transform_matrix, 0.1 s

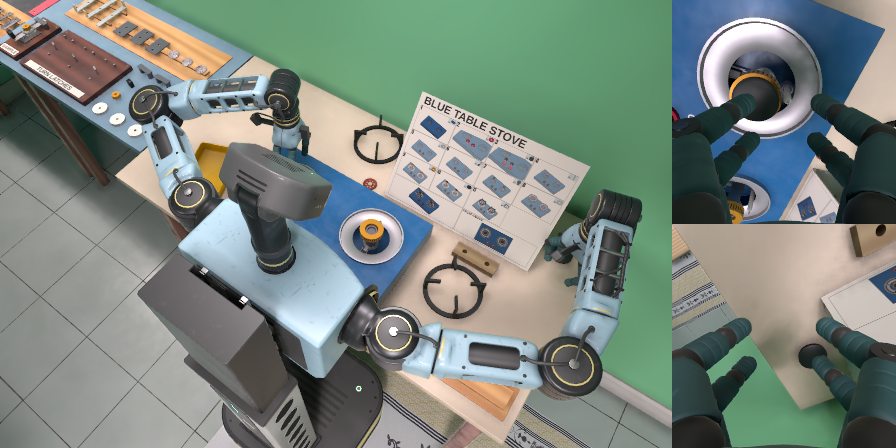R 478 -425 119, -1 5 -100, 43 90 4, 50, tips 19 -33 131, 19 33 131, -19 33 131, -19 -33 131. L 349 230 150, -1 0 -100, 96 29 -1, 42, tips 19 29 131, 19 -30 131, -19 -29 131, -19 29 131. Base. Camera -208 -353 1120, 41 34 -85, 60 -80 -3
right matrix: -0.902 0.432 -0.011 0.478 0.432 0.901 0.045 -0.425 0.030 0.036 -0.999 0.119; gripper: 0.050; thumb: 0.019 -0.033 0.131; index: 0.019 0.033 0.131; middle: -0.019 0.033 0.131; ring: -0.019 -0.033 0.131
left matrix: -0.291 0.957 -0.009 0.349 0.957 0.291 -0.002 0.230 0.001 -0.009 -1.000 0.150; gripper: 0.042; thumb: 0.019 0.029 0.131; index: 0.019 -0.030 0.131; middle: -0.019 -0.029 0.131; ring: -0.019 0.029 0.131
base: 0.000 0.000 0.000

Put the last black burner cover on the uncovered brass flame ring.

right matrix: -0.872 0.489 -0.009 0.517 0.488 0.872 0.046 -0.455 0.030 0.036 -0.999 0.094
left matrix: -0.363 0.932 -0.001 0.408 0.932 0.363 0.001 0.241 0.001 -0.001 -1.000 0.158; gripper: 0.043
